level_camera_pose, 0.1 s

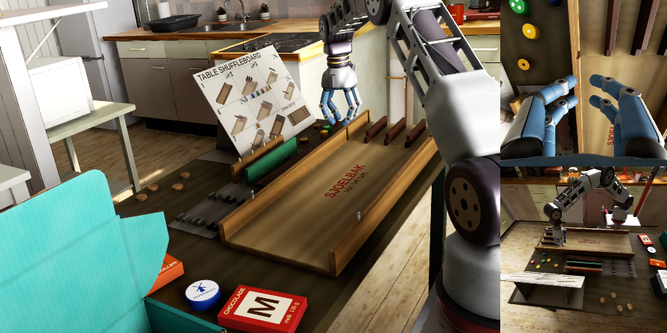R 206 439 1309, 1 100 1, 83 0 -56, 18, tips 19 -17 146, 18 17 147, -18 17 146, -18 -17 147. Base. Camera 543, -5 39 92, 99 12 0
R551610577501600501583500444018t500500500i500500500m500500500r500500500 B500500500

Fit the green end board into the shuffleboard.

R535608573500600500583499444018t500501500m500499500
